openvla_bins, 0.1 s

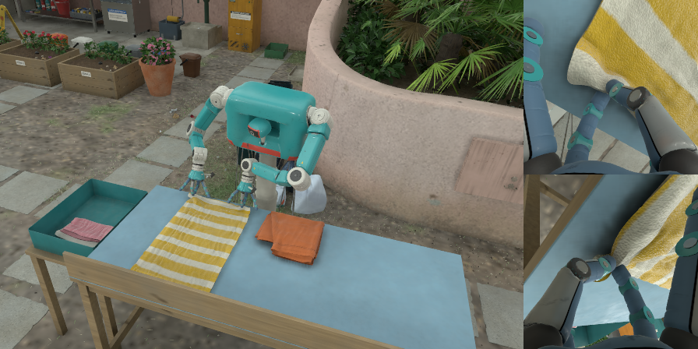R -361 100 2142, -17 97 15, -29 10 -95, 0, tips 0 -2 122, 85 0 118, 0 10 124, -83 0 119. L -100 158 2071, -18 97 18, -27 12 -96, 0, tips 0 3 125, 75 0 122, 0 -10 125, -75 0 122. Base. Camera 2095, 5 -84 -54

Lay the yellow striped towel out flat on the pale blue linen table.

128 128 129 129 128 128 0 128 128 128 128 128 128 128 128 128 128 128 128 128 128 129 129 128 128 0 128 128 128 128 128 128 128 128 128 128 128 128 128 128 128
